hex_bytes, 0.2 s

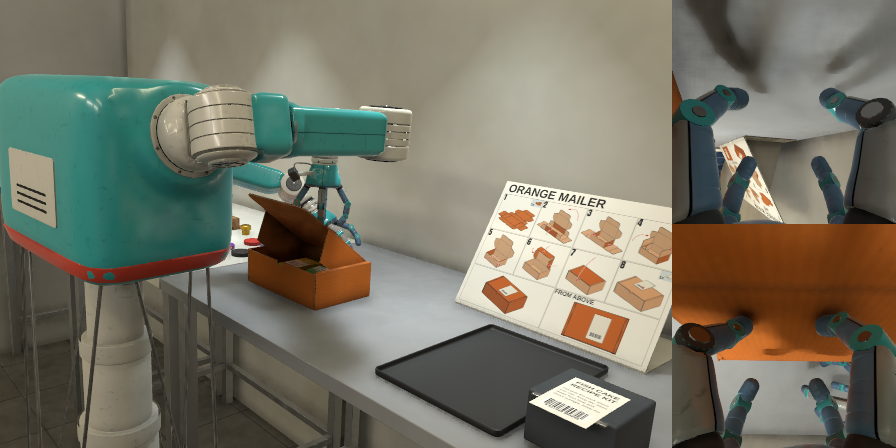R -22 281 1325, -2 100 -1, 4 1 100, 71, tips 0 -42 123, 42 0 123, 0 42 123, -43 0 123. L 35 399 1486, 66 71 -24, -23 50 84, 79, tips 0 47 123, 46 0 123, 0 -46 123, -46 0 123. Base. Camera 448, 1 21 98, 100 -4 0

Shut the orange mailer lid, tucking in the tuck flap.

86C7938CF7AA7C68196DE8008008008008008008008008008008008008008008008008008005D1800800800800800800800800800800800800800800800
